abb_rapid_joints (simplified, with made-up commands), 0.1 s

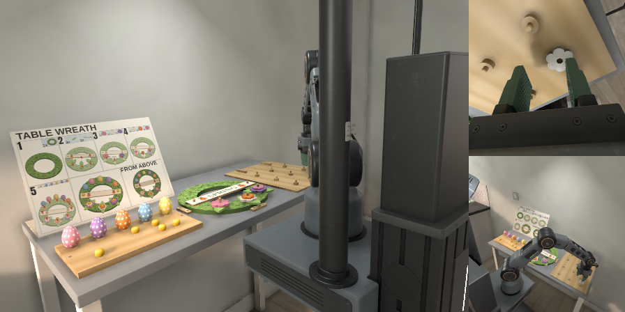R joints 45 34 91 0 55 -22, 416 -355 46, 0 1 -100, -39 -92 0, 46. Torso joints 454. Base. Camera -385 625 347, 78 -58 -21, -61 -79 -6
MoveAbsJ [45.0,34.3,90.6,0.2,55.2,-22.1], v10, fine, tool0;
g_MoveTo 45.5;
Set_torso [453.8];
Set_base [0.0,0.0,0.0];

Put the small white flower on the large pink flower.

MoveAbsJ [46.1,36.4,87.4,0.0,56.1,-23.0], v150, fine, tool0;
